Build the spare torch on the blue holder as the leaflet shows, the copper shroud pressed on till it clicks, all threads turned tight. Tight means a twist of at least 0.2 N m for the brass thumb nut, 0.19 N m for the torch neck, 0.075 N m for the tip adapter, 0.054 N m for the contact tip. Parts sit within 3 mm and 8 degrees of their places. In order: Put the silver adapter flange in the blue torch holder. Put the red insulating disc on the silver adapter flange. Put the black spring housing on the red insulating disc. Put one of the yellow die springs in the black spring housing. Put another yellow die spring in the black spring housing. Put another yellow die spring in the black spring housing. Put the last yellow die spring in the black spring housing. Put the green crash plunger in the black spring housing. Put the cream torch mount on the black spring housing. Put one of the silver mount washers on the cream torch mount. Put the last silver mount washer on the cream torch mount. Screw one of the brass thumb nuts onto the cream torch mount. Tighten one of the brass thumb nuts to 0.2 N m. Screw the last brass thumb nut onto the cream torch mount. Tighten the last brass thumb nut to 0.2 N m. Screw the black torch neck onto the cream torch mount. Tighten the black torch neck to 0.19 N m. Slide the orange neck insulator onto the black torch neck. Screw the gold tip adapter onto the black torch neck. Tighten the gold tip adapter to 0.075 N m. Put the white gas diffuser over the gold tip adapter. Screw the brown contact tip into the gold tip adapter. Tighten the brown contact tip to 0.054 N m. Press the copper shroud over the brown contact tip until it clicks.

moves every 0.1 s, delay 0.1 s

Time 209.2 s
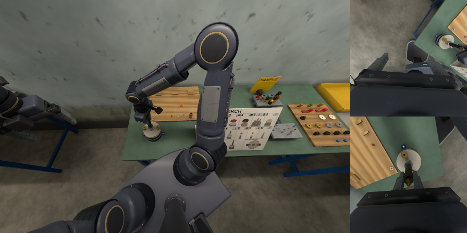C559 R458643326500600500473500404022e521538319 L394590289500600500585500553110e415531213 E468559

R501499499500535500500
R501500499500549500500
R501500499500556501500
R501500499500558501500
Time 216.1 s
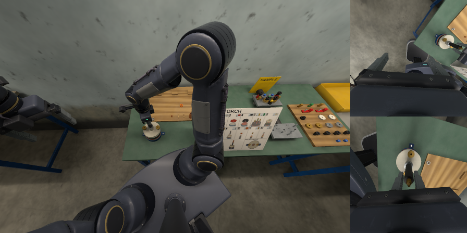C559 R458644326500600500457500590028e511532302 L394591289500600500585500553110e415531213 E468559

R501499500500442500500
R501499499500443500500
R501500499500443500500
R501500499500447500500
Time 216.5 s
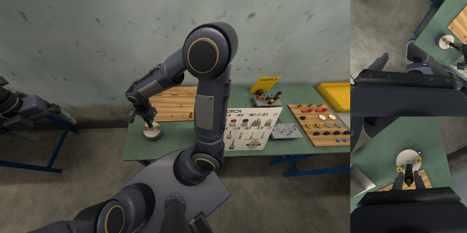C559 R458644326500600500407500536028e514533308 L394591289500600500585500553110e415531213 E468559

R501500499500454500483
R501499500500473500500
R501499500500490500500
hold
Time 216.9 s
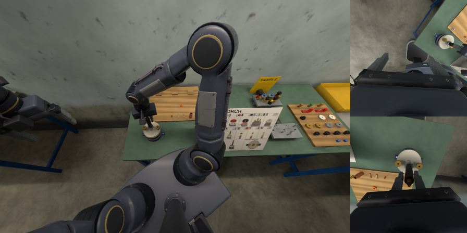C559 R459644326500600500403500474028e517535312 L394591289500600500585500553110e415531213 E468559

R502500499
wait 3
R502500499500518500500
R502500499500537500500
R502500499500550500500e492496487
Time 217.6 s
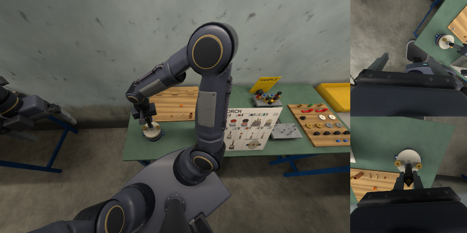C559 R458644326500600500403500475022e516534311 L394591289500600500585500553110e415531213 E468559

R502500499500556500500
R502500499500560500500
R502500499500559500500
R502500499500560500500
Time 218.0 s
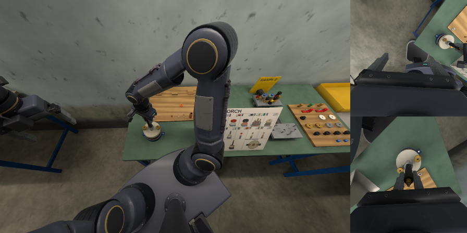C559 R458644327500600500412500547022e513533306 L394590289500600500585500553110e415531213 E468559

R502500499500560500500
R502500499500559500500e488497484
R502500499500560500500
R502500499500560500500
